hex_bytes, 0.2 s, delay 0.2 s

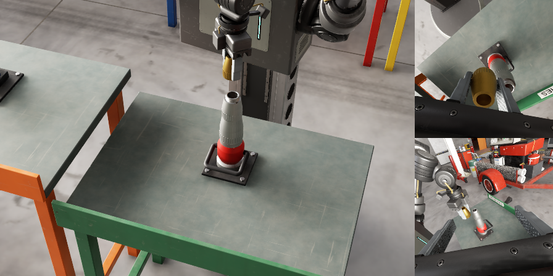R -197 762 1317, 63 32 -71, -75 1 -66, 110. L 58 956 1218, 0 100 1, 36 1 -93, 43. Camera 1229, 0 70 72, 100 0 0

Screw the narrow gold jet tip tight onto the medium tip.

8008008008008008000007B78758048027FE772B3F
